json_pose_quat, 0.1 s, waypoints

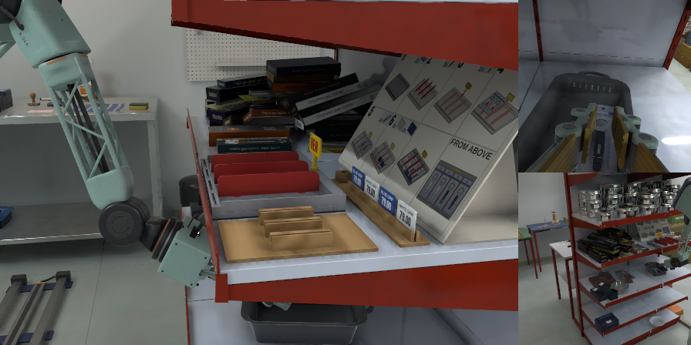R 941 -515 92, 87 -19 -46, -22 -98 0, 24. Base. Camera 745 -1328 599, 18 94 -29, 98 -18 0
{"arm": {"position": [0.941, -0.515, 0.092], "rotation": [0.059, 0.848, -0.092, 0.519], "gripper": 0.024}, "base": [0.000, 0.000, 0.000]}

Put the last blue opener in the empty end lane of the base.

{"arm": {"position": [0.964, -0.519, 0.062], "rotation": [0.056, 0.849, -0.093, 0.517]}}
